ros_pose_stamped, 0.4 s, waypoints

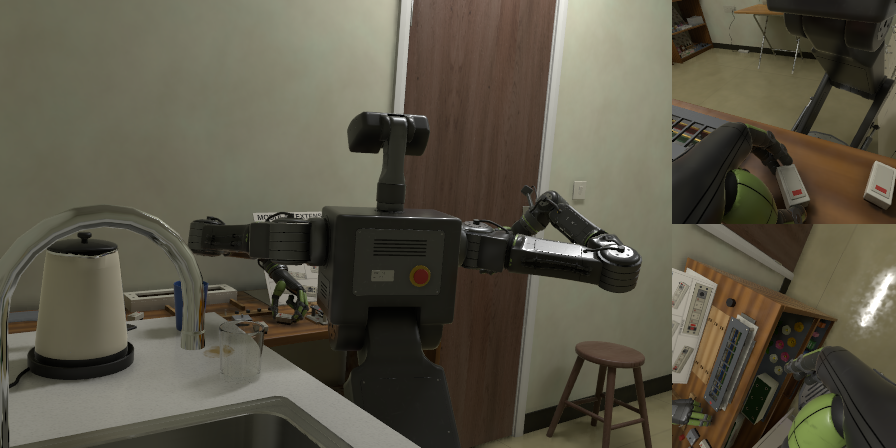R 238 -333 242, 14 95 -29, 50 -32 -81, 96, tips 15 -12 123, 21 106 124, 4 106 125, -13 107 122, -28 104 102. L 365 168 22, -48 26 -84, 50 87 -2, 40, tips 15 -21 124, 24 -77 125, 6 -75 125, -10 -43 56, -22 -42 51. Base. Camera -1381 457 534, 96 -23 -14, -22 -97 6
right_pose: {position: {x: 0.2383, y: -0.3326, z: 0.2424}, orientation: {x: -0.785, y: -0.168, z: -0.210, w: 0.558}}
right_gripper: {position: 0.0960}
right_thumb: {thumb_x: 0.0150, thumb_y: -0.0121, thumb_z: 0.1231}
right_index: {index_x: 0.0211, index_y: 0.1057, index_z: 0.1242}
right_middle: {middle_x: 0.0040, middle_y: 0.1064, middle_z: 0.1253}
right_ring: {ring_x: -0.0125, ring_y: 0.1067, ring_z: 0.1216}
right_little: {little_x: -0.0281, little_y: 0.1044, little_z: 0.1022}
left_pose: {position: {x: 0.3647, y: 0.1675, z: 0.0223}, orientation: {x: -0.248, y: -0.926, z: -0.066, w: 0.277}}
left_gripper: {position: 0.0399}
left_thumb: {thumb_x: 0.0150, thumb_y: -0.0212, thumb_z: 0.1243}
left_index: {index_x: 0.0235, index_y: -0.0768, index_z: 0.1251}
left_middle: {middle_x: 0.0056, middle_y: -0.0755, middle_z: 0.1252}
left_ring: {ring_x: -0.0098, ring_y: -0.0430, ring_z: 0.0556}
left_little: {little_x: -0.0220, little_y: -0.0421, little_z: 0.0509}
base: {forward: 0.0000, left: 0.0000, turn_left: 0.000}

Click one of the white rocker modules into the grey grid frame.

right_pose: {position: {x: 0.2382, y: -0.3324, z: 0.2425}, orientation: {x: -0.785, y: -0.168, z: -0.210, w: 0.558}}
right_thumb: {thumb_x: 0.0149, thumb_y: -0.0120, thumb_z: 0.1231}
right_index: {index_x: 0.0211, index_y: 0.1056, index_z: 0.1242}
right_middle: {middle_x: 0.0039, middle_y: 0.1063, middle_z: 0.1253}
right_ring: {ring_x: -0.0126, ring_y: 0.1067, ring_z: 0.1216}
right_little: {little_x: -0.0282, little_y: 0.1043, little_z: 0.1022}
left_pose: {position: {x: 0.3646, y: 0.1677, z: 0.0214}, orientation: {x: -0.248, y: -0.926, z: -0.066, w: 0.277}}
left_gripper: {position: 0.0254}
left_thumb: {thumb_x: 0.0140, thumb_y: -0.0402, thumb_z: 0.1193}
left_index: {index_x: 0.0233, index_y: -0.0714, index_z: 0.1244}
left_middle: {middle_x: 0.0066, middle_y: -0.0615, middle_z: 0.1212}
left_ring: {ring_x: -0.0099, ring_y: -0.0433, ring_z: 0.0556}
left_little: {little_x: -0.0215, little_y: -0.0417, little_z: 0.0512}
base: {forward: 0.0001, left: 0.0001, turn_left: 0.000}
